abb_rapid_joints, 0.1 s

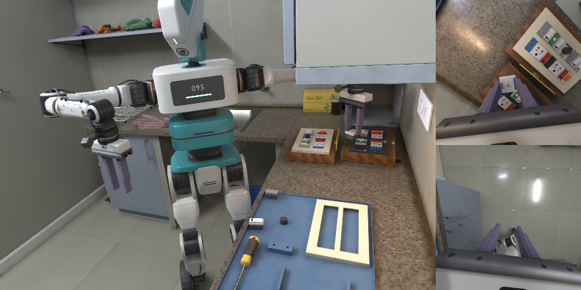R joints 106 63 -101 111 98 -91 -95, 419 -301 174, 0 0 -100, -61 -79 0, 46. L joints 105 123 -94 103 85 -100 88, 178 630 138, 0 -1 -100, -96 -30 0, 44. Torso joints 382. Base. Camera 1340 -58 666, -92 8 -39, 14 98 -11
T_ROB_R: MoveAbsJ [105.8,63.3,-100.7,111.2,98.0,-90.6,-95.3], vmax, fine, tool0;
T_ROB_R: g_MoveTo 45.6;
T_ROB_L: MoveAbsJ [104.8,122.6,-94.1,103.1,84.5,-99.9,87.6], vmax, fine, tool0;
T_ROB_L: g_MoveTo 43.8;
Set_torso [382.4];
Set_base [0.0,0.0,0.0];

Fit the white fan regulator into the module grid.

T_ROB_L: MoveAbsJ [103.9,125.3,-91.8,94.3,82.6,-99.6,94.2], vmax, fine, tool0;
T_ROB_L: g_MoveTo 33.8;
Set_base [0.0,-0.1,0.0];
